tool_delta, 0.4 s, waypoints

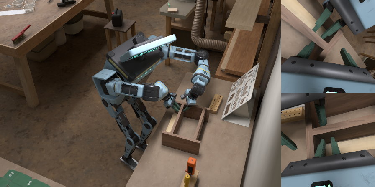R 198 1443 1377, 64 73 -24, -36 1 -93, 20. L 239 1422 1411, -37 89 25, -10 -31 95, 86. Base. Camera 2312, -3 68 73, 100 5 0

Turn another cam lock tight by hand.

R512503507499506501500 L506505510491504508498 B500500500
